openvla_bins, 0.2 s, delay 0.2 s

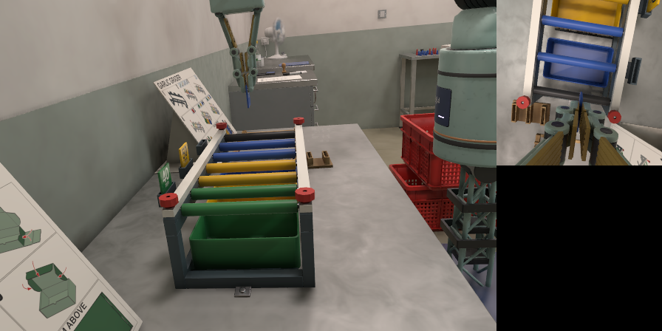R -4 -201 944, 11 94 33, -99 7 11, 3. Base. Camera 372, -9 -94 -32

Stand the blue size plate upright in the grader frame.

98 143 115 129 129 129 0 128 128 128
